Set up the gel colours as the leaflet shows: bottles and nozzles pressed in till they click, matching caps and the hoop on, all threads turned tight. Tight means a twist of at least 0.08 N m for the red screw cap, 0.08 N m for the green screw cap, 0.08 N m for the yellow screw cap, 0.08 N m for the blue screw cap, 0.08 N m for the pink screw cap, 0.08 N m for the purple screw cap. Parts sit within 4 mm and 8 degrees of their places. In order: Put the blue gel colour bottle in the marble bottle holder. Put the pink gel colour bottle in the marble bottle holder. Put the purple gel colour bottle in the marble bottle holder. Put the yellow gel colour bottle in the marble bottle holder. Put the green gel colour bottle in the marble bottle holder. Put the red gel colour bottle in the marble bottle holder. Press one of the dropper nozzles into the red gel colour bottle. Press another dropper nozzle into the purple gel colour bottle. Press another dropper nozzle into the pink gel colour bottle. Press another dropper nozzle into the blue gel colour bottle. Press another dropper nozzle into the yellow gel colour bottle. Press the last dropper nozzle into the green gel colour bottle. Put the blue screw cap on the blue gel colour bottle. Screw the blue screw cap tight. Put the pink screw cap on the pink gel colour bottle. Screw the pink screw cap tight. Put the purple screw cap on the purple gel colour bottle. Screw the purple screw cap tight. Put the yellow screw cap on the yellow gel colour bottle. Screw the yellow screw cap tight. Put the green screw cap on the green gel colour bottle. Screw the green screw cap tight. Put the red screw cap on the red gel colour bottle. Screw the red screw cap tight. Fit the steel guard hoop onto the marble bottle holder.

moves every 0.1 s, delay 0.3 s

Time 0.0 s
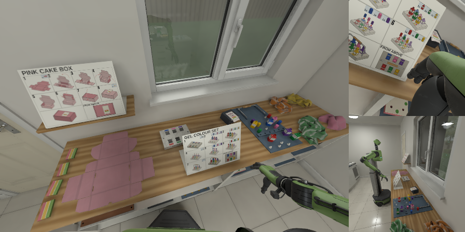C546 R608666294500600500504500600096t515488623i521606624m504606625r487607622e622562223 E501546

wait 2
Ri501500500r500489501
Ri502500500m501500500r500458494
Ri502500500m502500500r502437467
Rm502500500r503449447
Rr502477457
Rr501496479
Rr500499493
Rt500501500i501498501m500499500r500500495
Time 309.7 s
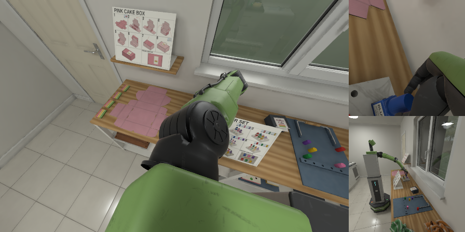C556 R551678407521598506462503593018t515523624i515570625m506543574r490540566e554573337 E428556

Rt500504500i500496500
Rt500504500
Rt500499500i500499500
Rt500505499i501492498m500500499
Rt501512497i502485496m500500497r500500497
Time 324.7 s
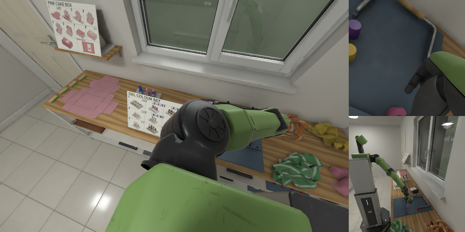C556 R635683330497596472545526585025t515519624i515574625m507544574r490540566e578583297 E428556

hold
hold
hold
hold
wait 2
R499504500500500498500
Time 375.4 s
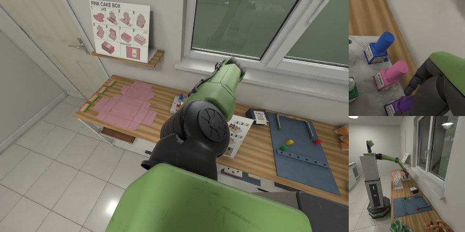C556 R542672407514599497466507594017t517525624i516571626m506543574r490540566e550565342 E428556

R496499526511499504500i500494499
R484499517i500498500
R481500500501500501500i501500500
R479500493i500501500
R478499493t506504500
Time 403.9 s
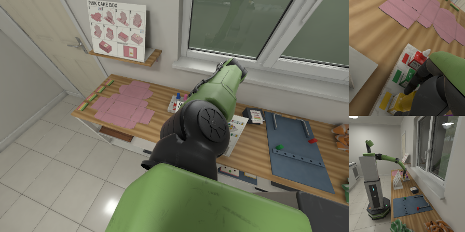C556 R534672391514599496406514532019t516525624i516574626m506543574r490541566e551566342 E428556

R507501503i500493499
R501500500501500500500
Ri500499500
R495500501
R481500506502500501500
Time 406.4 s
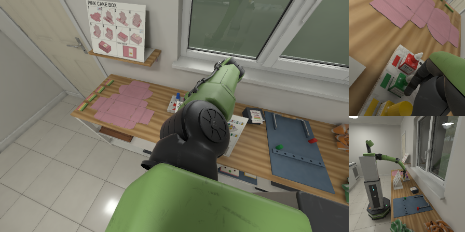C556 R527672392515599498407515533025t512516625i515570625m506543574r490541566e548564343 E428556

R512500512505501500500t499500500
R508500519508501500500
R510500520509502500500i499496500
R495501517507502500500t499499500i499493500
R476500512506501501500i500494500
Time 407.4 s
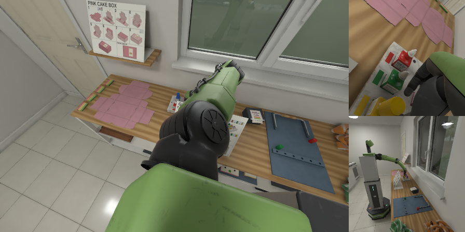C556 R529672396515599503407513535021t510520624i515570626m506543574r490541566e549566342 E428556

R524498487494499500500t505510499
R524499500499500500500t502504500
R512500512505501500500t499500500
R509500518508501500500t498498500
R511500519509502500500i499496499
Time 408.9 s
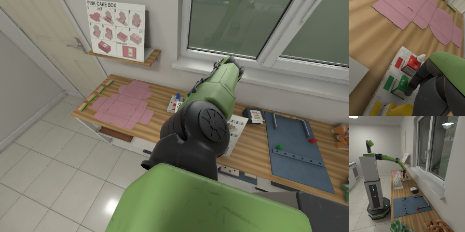C556 R527672391515599496407515533023t514519625i515570625m506543574r490541566e548564344 E428556

R504501507503500500500t497498500
R502500502t496497500
hold
hold
Rt500504500i500496500
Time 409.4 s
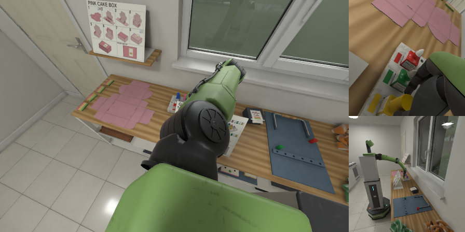C556 R532672393515599500407514534018t516524624i515570625m506543574r490541566e549566342 E428556

hold
Rt500504500i500495500
Rt500504500i500495500
Rt499501500i500495500
R499500500t500505499i501494499m500500499
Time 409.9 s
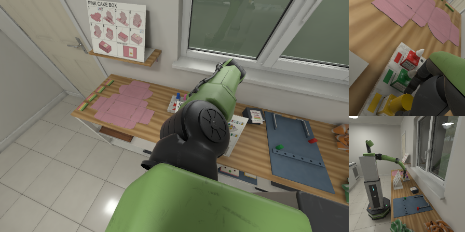C556 R532672393515599500407514534013t515527624i515567625m506543574r490541566e550566342 E428556

Rt501512497i502488496m500500497r500500497
Rt502518495i503483494
R500500500499502500500m500500497r500500497
R501499501495514502500t502519494i502483494m500500497r500500497
R501499502491528503500m500500497
R501500502489535503500t504519494m500500497r500500497
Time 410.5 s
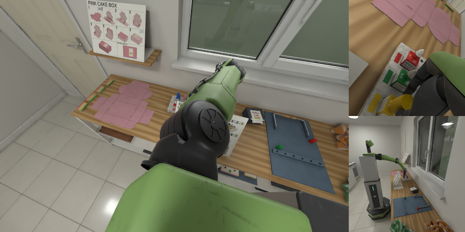C556 R532672393515599499407514534010t515528624i516564625m506544571r490541563e550566342 E428556

R502500502489536503500m500500497r500501497
R502500502489536504500
R503500502490536505500t508519495i503484495m500500497r500501497
R504501501490536505500
R504501500491534505500t511519495m500500497r500501498
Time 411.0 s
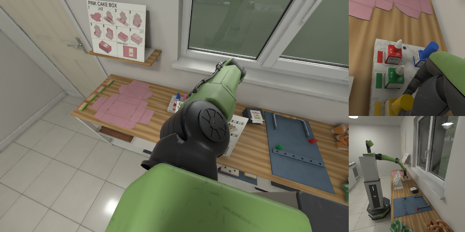C556 R532672394501597476439519577010t510529624i515563625m507544567r490541558e550565342 E428556

R502500500494522504500
hold
Rt514518495m500501499r500501500
hold
Rt511514496i500488496
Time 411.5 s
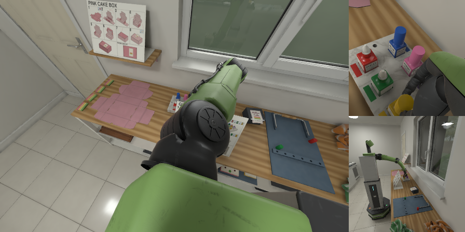C556 R532672394481593469475526593009t508529624i517563625m507544563r490543556e551565342 E428556

Rt504505499i500496499
Rt500499500i500501500m500499501r500499500
R500500499t500498500i500502500
Rt501497500i500503500
Rt500496500i500504500
Rt503495500i499506500m500499505r500499504
Rt505497500i498505500m500500506r500498506
Rt505498501i498502500m500500508r500498508
Rt504500501m500500506
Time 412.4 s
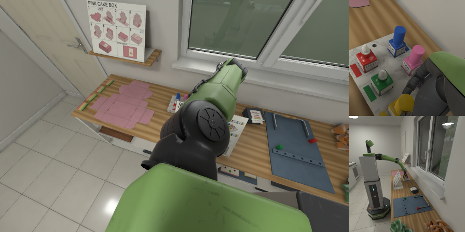C556 R532672394481593469475526593016t508525624i517568625m507544564r490542556e551565342 E428556

R499498500500499500500r500500504
R499493500498494500500m499500502
R500486501496488500500t501497500i500503500
R502479501495482502500
R509476501496480503500
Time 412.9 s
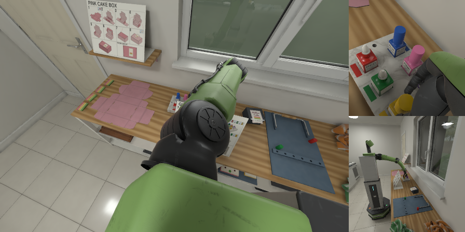C556 R532672394481593468474527593020t514522625i515571625m507543573r490540565e550564343 E428556

R530479499497487503500
R550483497497497501500
R563490492498506500500
R564495489499511498500
R563499485500513497500
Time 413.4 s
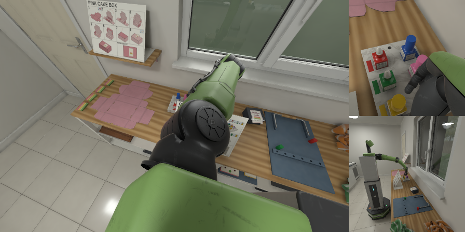C556 R540662394488590458451531581024t515519625i515574625m506543574r490540566e551563342 E428556

R562500482500514497500
R561502479500515496500
R560502476500516496500
R559503473500516495500
R558503470501516495500
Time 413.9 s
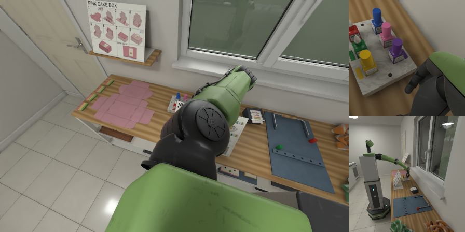C556 R573660386483590460470533589024t515519625i515574625m506543574r490540566e561570332 E428556

R556504468501516494500
R553505465500516493500
R552506463500515493500
R550507461501515492500
R547510458501514492500
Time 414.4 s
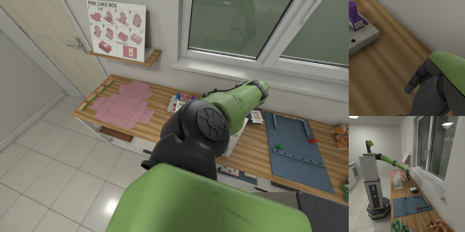C556 R602662371480592467499534594024t515519625i515574625m506543574r490540566e569575320 E428556

R546511456500513490500
R543513454500512489500
R539515453500510489500
R534518454500508489500
R528519457499505488500
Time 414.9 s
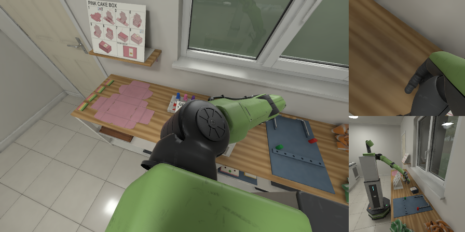C556 R627667350486595471528532591024t515519625i515574625m506543574r490540566e575580307 E428556

R521518463498502489500
R514515471498500491500
R507509483498500495500
hold
R500500499
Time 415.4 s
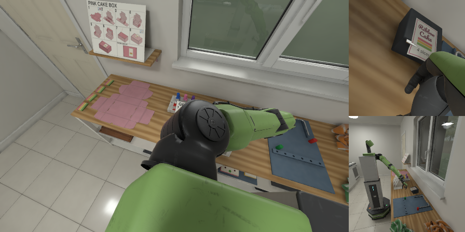C556 R642676328501596471542526587024t515519625i515574625m506543574r490540566e577584296 E428556

R500500500
hold
hold
B499500499
B491500500
B477500500
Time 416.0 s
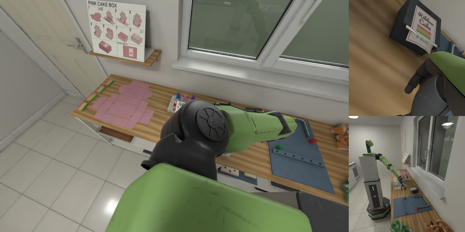C556 R643677325504595470543526586024t515519625i515574625m506543574r490540566e578583295 E428556

R502501499500500500500 B462500501
B449500501
B443500502
R501500500 B442500502
B449500502
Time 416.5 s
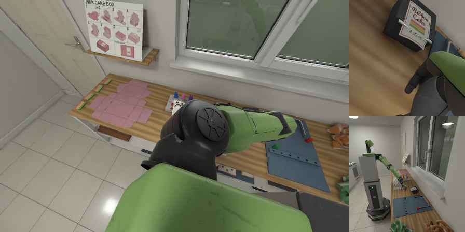C556 R644677325505595469544526586024t515519625i515574625m506543574r490540566e582583294 E428556

B460500501
B476500501
hold
hold
hold
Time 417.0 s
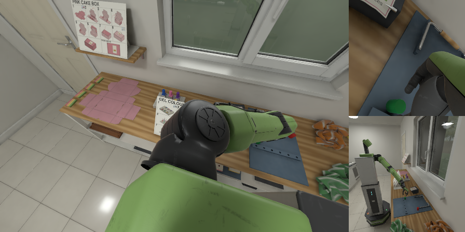C556 R643678325504595470543526586024t515519625i515574625m506543574r490540566e578583296 E428556

hold
hold
hold
hold
hold
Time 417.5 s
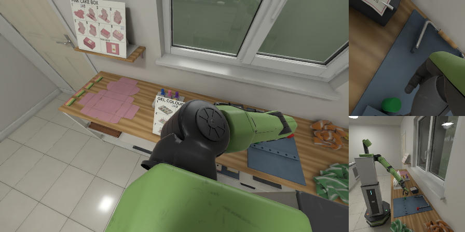C556 R643677325504595469543526586024t515519625i515574625m506543574r490540566e579583295 E428556

hold
hold
R501504500500500498500
R501507500500501496500
R500510499501501494500
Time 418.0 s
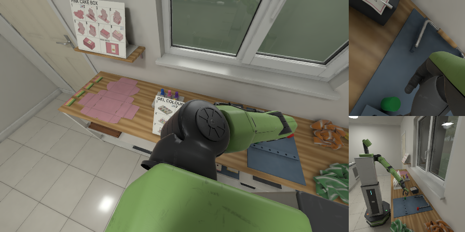C556 R643677325504595469543526586024t515519625i515574625m506543574r490540566e578583295 E428556

R501511499501501493500
R500512499501501491500
R500512499501502490500
R499511500502502489500
R498512500502502489500
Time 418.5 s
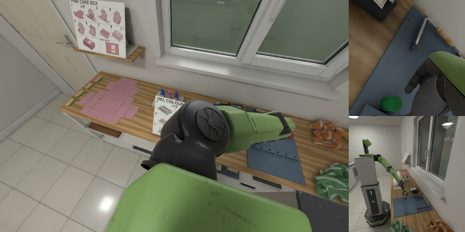C556 R644682325512595470547521586024t515519625i515574625m506543574r490540566e578583295 E428556

R498510500501501490500
R498509499501501492500
R499508500
R499509500
hold
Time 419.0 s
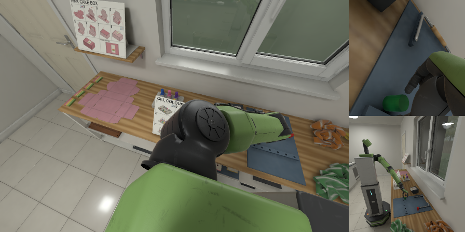C556 R644687325529591472552510585024t515519625i515574625m506543574r490540566e578585294 E428556

R500502500500500500500
hold
Rt500506500i500496500
hold
Rt500506500i500496500
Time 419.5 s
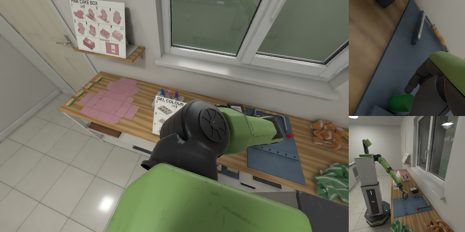C556 R644690325531591472553508585024t515519625i515574625m506543574r490540566e576589294 E428556

Rt500505500i500496500
Rt500505500i500496500
Rt500505500i500496500
Rt500505500i500496500
Rt500502500i500495500
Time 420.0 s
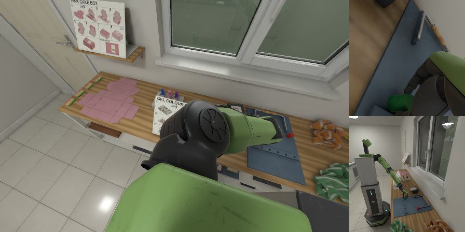C556 R644690325531591472553508585014t515527625i516570625m506543574r490540566e576589294 E428556

Rt500503499i500496499
Rt500507498i500493498m500501498r500500498
Rt501512496i501490497m501500497r500500497
Rm501500497
Rt501512497i501489497m500500497r500500497
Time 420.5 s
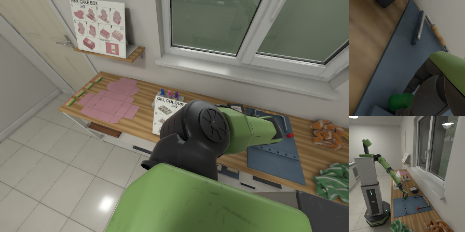C556 R644690325531591472553508585010t515530625i515567625m506543573r490540565e576589294 E428556

Rm500500497r500500497
Rm500500497
Rm500500497r500501497
hold
R500497500m500500497r500501497
